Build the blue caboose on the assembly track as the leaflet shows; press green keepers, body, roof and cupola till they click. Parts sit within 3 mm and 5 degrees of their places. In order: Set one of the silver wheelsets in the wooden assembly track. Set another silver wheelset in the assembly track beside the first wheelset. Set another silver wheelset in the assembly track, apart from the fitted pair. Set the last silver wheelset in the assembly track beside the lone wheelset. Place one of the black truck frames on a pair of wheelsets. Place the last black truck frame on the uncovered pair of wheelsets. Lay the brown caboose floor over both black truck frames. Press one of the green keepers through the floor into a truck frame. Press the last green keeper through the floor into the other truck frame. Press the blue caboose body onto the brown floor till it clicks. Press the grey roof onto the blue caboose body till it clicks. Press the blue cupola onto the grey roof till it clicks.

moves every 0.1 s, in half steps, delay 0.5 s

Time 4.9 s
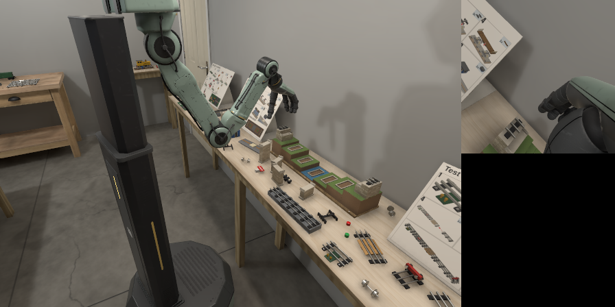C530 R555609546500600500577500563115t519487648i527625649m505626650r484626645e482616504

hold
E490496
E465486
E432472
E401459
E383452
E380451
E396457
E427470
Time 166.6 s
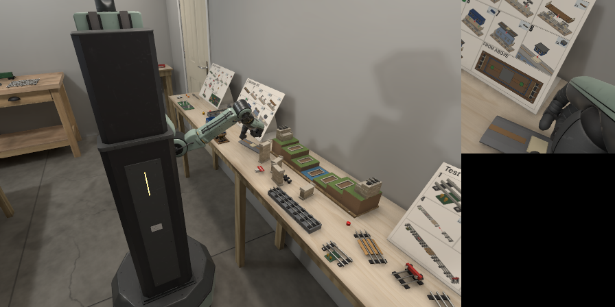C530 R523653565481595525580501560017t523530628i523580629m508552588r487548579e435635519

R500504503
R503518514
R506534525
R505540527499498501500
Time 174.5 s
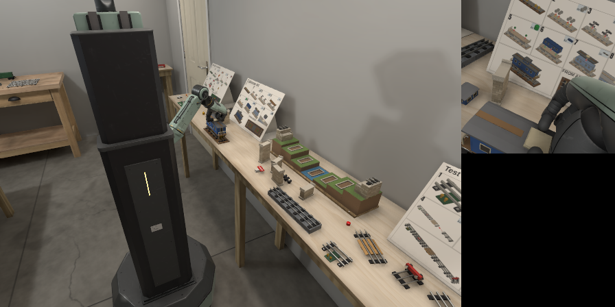C530 R473646612483595527589503545019t525530627i524581629m508554576r487552567e407643532

Rm500500506
Rt499500500r500500504
Rt499501500i500498500m500501502
R500502500t499505500i500495500m500500501
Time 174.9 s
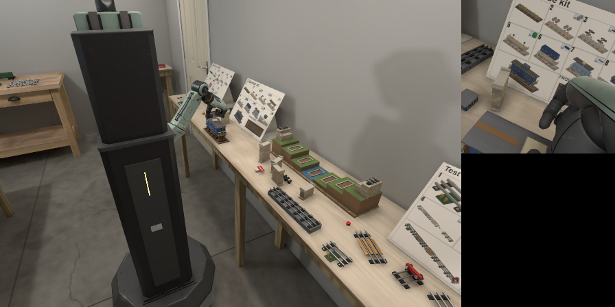C530 R473640613484595527589503545020t524529628i524584630m508553581r487550572e411642535

R500506500i501495500m500500501
R499510499i501495500
R499510499i500495500
R499510499t500501500i500495500
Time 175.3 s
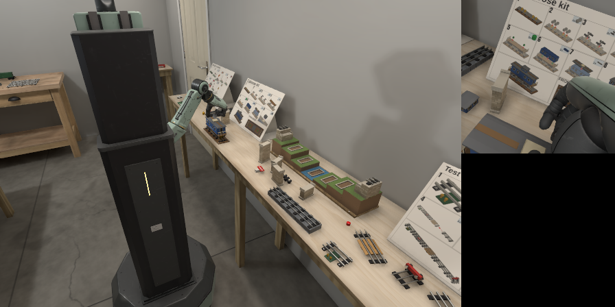C530 R473640613483595527589503545020t523529628i523584631m508552589r487548579e411642535

R500512500t500502500i500495500
R500514500t500503500i500495500
R500512500t500504500i500495500
R499510499t500504500i500496500
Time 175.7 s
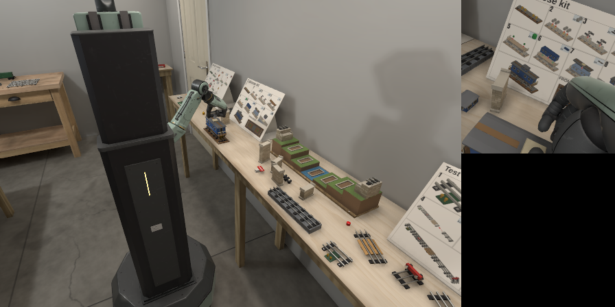C530 R473641613483595527589503545012t522534628i524577631m508552590r487549580e410642534

R499508499t500503500i500497500
R501510499t500503500
R500512497t500503500
R497514497t500504500
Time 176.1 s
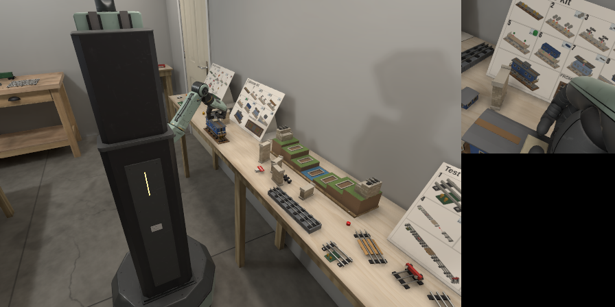C530 R473644612483595527589503545007t522536628i524572631m508552590r487549580e409643533

R497518497t500501500
R499524499t500502499i501496498m500500499r500500499
R499528499t500506498i501492497m500499496r500500496
R497532497t501509497i502490496
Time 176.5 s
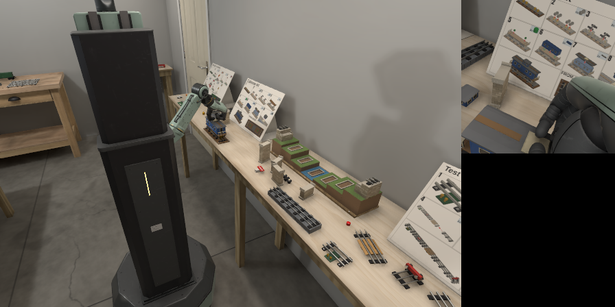C530 R473645612484595527589503545001t522540628i524569631m508552590r487549580e408643532

R497536497m500500496r500500496
R500538500m500500496r500500497
R500542500i500497500m500500496r500500497
R500542500m500500496r500500497
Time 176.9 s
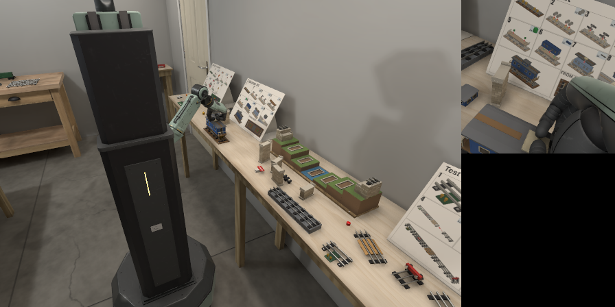C530 R473646612484595528589502545000t523542627i525567629m508552589r487549579e407643531

Rm500500496r500501497
hold
Rm500500497r500501497
R501540501
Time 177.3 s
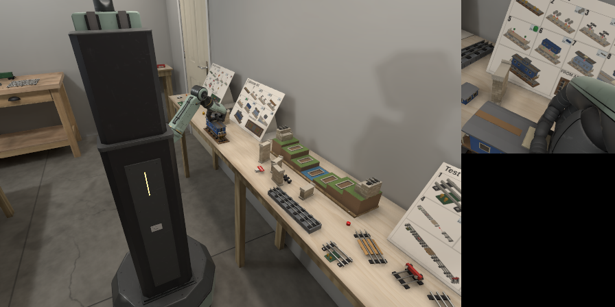C530 R472647611484595528589501545000t525546624i526561625m508552583r487549574e406643530

R503532506m500501498r500501497
R506520508
R507510510497500503500m500502499r499502499
R506498508m500501499
